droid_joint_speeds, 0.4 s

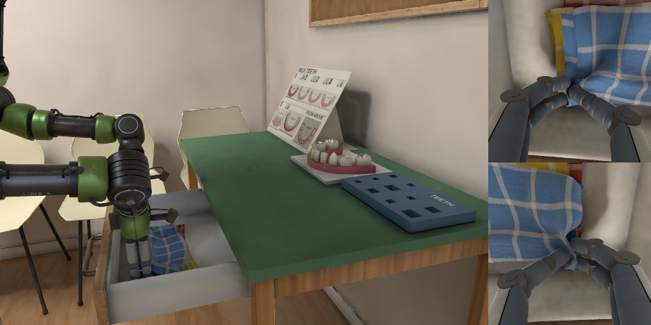R joints -7 -22 103 41 -80 89, 304 -124 710, -1 0 -100, 2 -100 0, 0, tips 0 -9 143, 12 9 145, -12 9 145. L joints -9 -21 103 40 -77 93, 310 114 712, -1 1 -100, 2 -100 -1, 0, tips 0 8 143, 12 -8 145, -12 -9 145. Torso joints 642. Base. Camera 333 -838 1147, 26 92 -30, 96 -28 -4

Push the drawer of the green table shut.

[0.00, 0.00, 0.00, 0.00, 0.00, 0.00, 0.88, 0.000, -0.005, 0.000, 0.000, 0.005, 0.001, 0.000, 0.005, 0.001, 0.00, 0.00, 0.00, 0.00, 0.00, 0.00, 0.87, 0.000, 0.008, 0.003, 0.000, -0.007, 0.002, 0.000, -0.005, 0.002, 0.000, 0.000, 0.000, 0.000]
